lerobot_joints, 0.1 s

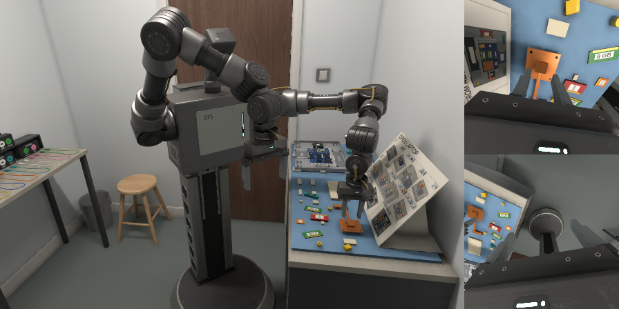R joints 146 -2 -133 107 -33 42 -161, 455 -42 1107, 0 0 -100, 0 -100 0, 110. L joints 99 43 -114 110 -72 1 115, 482 313 873, -1 0 -100, -65 -76 0, 41. Torso joints 712. Base. Camera 1058 -462 1509, -81 43 -40, 48 88 -4
{"right_j1.pos": 145.6, "right_j2.pos": -1.5, "right_j3.pos": -132.5, "right_j4.pos": 107.0, "right_j5.pos": -32.9, "right_j6.pos": 42.2, "right_j7.pos": -161.1, "right_grip.pos": 100, "left_j1.pos": 99.5, "left_j2.pos": 43.3, "left_j3.pos": -114.0, "left_j4.pos": 110.2, "left_j5.pos": -71.6, "left_j6.pos": 0.8, "left_j7.pos": 115.1, "left_grip.pos": 37, "t1.pos": 711.8, "forward.pos": 0.0, "left.pos": 0.0, "turn_left.pos": 0.0}

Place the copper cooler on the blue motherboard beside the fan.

{"right_j1.pos": 145.6, "right_j2.pos": -1.5, "right_j3.pos": -132.5, "right_j4.pos": 107.0, "right_j5.pos": -32.9, "right_j6.pos": 42.2, "right_j7.pos": -161.0, "right_grip.pos": 100, "left_j1.pos": 98.9, "left_j2.pos": 42.7, "left_j3.pos": -113.8, "left_j4.pos": 109.3, "left_j5.pos": -71.2, "left_j6.pos": 0.2, "left_j7.pos": 115.8, "left_grip.pos": 37, "t1.pos": 711.8, "forward.pos": 0.0, "left.pos": 0.0, "turn_left.pos": 0.0}
